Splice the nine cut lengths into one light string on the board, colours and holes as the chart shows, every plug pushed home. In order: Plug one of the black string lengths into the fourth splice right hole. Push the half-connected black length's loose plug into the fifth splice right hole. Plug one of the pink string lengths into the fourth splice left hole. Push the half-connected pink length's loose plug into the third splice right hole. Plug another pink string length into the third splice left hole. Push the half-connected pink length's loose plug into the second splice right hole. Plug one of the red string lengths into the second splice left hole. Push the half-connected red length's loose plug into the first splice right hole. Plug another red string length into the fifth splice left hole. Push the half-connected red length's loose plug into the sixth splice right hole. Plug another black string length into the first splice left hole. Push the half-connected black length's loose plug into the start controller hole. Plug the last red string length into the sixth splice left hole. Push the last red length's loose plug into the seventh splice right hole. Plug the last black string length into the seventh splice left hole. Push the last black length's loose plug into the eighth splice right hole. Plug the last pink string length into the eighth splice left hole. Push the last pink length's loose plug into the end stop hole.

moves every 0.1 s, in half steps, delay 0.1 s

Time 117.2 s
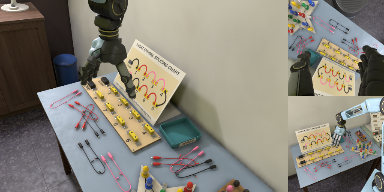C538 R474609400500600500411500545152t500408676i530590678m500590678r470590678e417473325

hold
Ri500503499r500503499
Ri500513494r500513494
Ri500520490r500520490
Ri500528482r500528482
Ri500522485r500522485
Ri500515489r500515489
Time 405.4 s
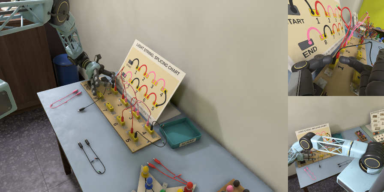C538 R466672492581526448451483415017t500479658i530625657m500519660r470625657e412563456

hold
R496498501
R491494504
R478484513501500504500
R466472522504500507500
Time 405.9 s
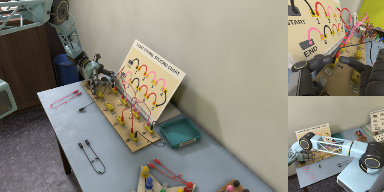C538 R464671493581527448451483415017t500479658i530625657m500519660r470625657e412563456

R455458528509500514500
R447448532513500522500
R444442535516502525500
R446448534516502525500e522420495
R468468521510502516500e515450495
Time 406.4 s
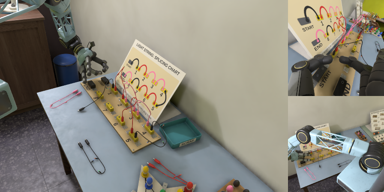C538 R451659501575545452454484413017t500478658i530625657m500519660r470625657e411545457

R491488506e504484499
Re502500500
R500502500
hold
hold
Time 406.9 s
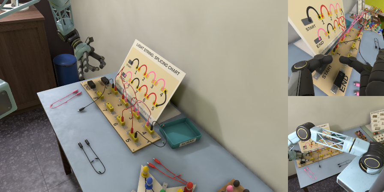C538 R448656503573550453454484413017t500478658i530625657m500519660r470625657e413538456

hold
R499474488501490512500e536444486
R499446478501482524500e565390470
R500430471502480530500
R496438464502478530500
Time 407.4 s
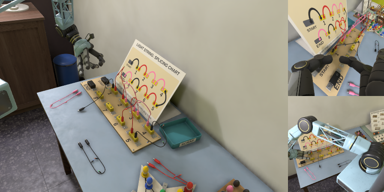C538 R448649500571558460464480409017t500478658i530625657m500519660r470625657e420527454

R493446457503474532500
R492450444505472532500
R493462428504470530500
R490476416504468530500e561402421
R487488409506466529500e559414420
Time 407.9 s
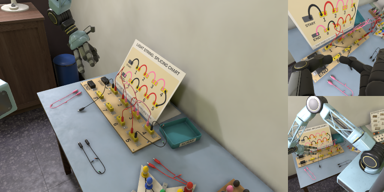C538 R445637486560578481496479402017t500478658i530625657m500519660r470625657e434494438

R489498400508464527500e551422422
R485516403507466523500e542446438
R486534415506472519500e538476457
R490558435505480513500e534512487
R493576450504488507500e532546514
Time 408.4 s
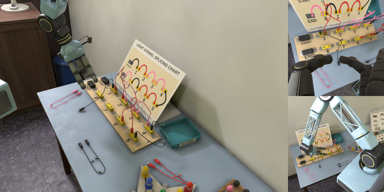C538 R441641462546589503530488405017t500478658i530625657m500519660r470625657e446477421

R494590464501494504500e529570531
R496596474501496504500e524584536
R498596480e520590537
R497588486e517586533
R498556492e510558520
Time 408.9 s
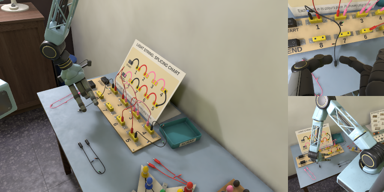C538 R439666454542590506535490407017t500478658i530625657m500519660r470625657e453496428

R499520496
hold
hold
hold
hold
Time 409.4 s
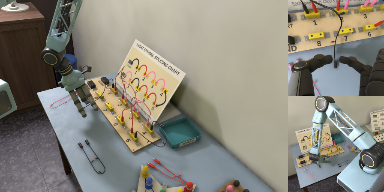C538 R439671453542590507535491407017t500478658i530625657m500519660r470625657e455503430

R500500500
hold
hold
hold
R493528495500504500500
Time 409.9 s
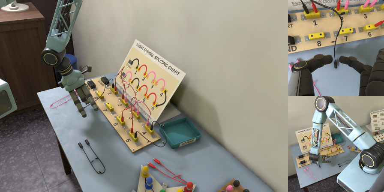C538 R439671453542590507535491407017t500478658i530625657m500519660r470625657e455503430

R488556492500508500500
R489560494500506498500e501564522
R493548497
R497538497
R500528498
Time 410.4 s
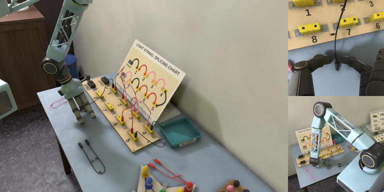C538 R437684452543590505531490405017t500478658i530625657m500519660r470625657e455516435

R500514500
hold
hold
R500496500t500503501m500497500
R500488500t500504501m500495500
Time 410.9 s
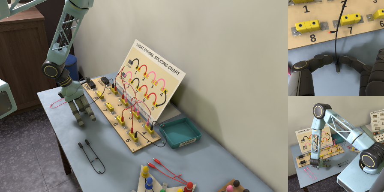C538 R437686452543590505531491405016t500479657i530625657m500519660r470625657e454519436

R500488502500500500500t500505501
R500490502t500504500m500495500
Rt500504500m500495500
Rm500495500
Rt500504500m500495500
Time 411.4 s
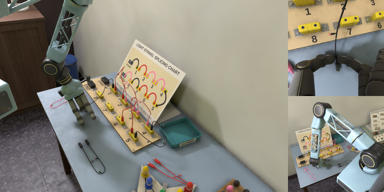C538 R437684452543590505531491405004t500485658i530625657m500512660r470625657e454516435

Rt500504500m500495500
Rt500504500m500495500
Rt500505500m500494500
Rt500505499m500494499
Rt500502498m500497498
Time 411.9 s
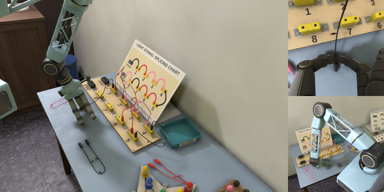C538 R437684452543590505531491405000t500488659i530625657m500508662r470625657e454516436

Rt500507495i500498502m500489493r500496503
Rt500510493i500493506m500485490r500493506
Ri500491507r500493506
R500490500i500491507r500492506e505494495
R500478500i500492506r500492506e506482490
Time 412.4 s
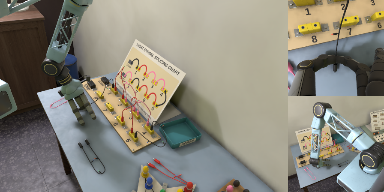C538 R437684452543590505531491405000t500489658i530617663m500506660r470618662e454516435

R500462500i500492505r500492506
R500450498i500492505m500486491r500492505
R500438500t500509494i500492505m500485491r500492505
R500432500t500510494i500492505r500492505e495434477
R500452500t500511493i500492505m500482488r500492505
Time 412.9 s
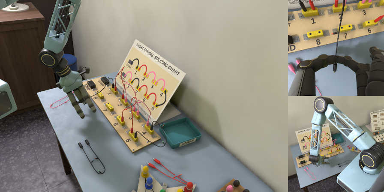C538 R437671452543590505531491405000t500489658i530606671m500506660r470606670e453505432

R500482498t500513491i500494503m500480486r500492504
Rt500514491i500496502m500478485r500495502
Rr500497501
R502498502i500497501m500477484r500497501
R510482528499504486500t500515490m500476483
